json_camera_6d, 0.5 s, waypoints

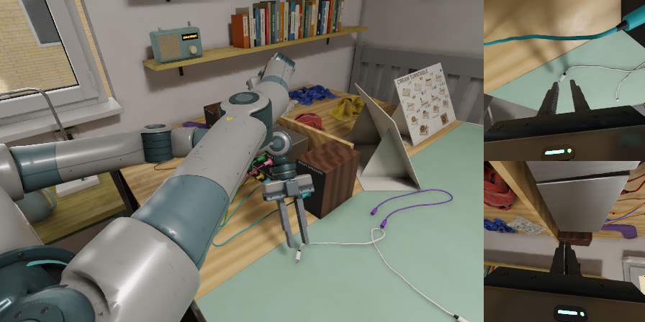R 50 -248 1020, -25 11 96, -93 24 -27, 4. L 146 209 681, 19 98 -4, 97 -18 17, 30. Base. Camera 595, -7 -85 -53
{"right": {"position": [0.050, -0.248, 1.020], "rotation": [0.257, 0.966, -0.044, -0.934, 0.236, -0.268], "gripper": 0.004}, "left": {"position": [0.146, 0.209, 0.681], "rotation": [-0.161, 0.076, 0.984, 0.968, -0.182, 0.172], "gripper": 0.030}, "base": [0.000, 0.000, 0.000]}

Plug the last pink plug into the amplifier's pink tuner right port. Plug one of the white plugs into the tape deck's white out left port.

{"right": {"position": [0.050, -0.249, 1.020], "rotation": [0.257, 0.965, -0.043, -0.934, 0.237, -0.268], "gripper": 0.007}, "left": {"position": [0.147, 0.209, 0.683], "rotation": [-0.106, 0.053, 0.993, 0.983, -0.144, 0.112], "gripper": 0.030}, "base": [0.000, 0.000, 0.000]}
